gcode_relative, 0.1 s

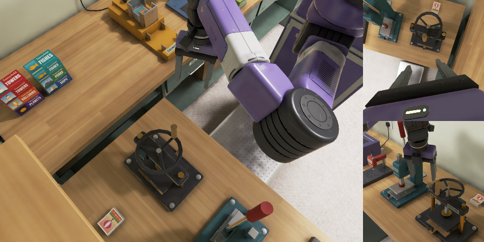R 589 -213 454, 20 9 -98, 48 -88 2, 76. Camera 924 56 1055, -32 -30 -90, -69 72 1

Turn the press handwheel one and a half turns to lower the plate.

G91 G1 X19.8 Y3.7 Z-12.7 A1.0 B-1.7 C-0.7 S68.0
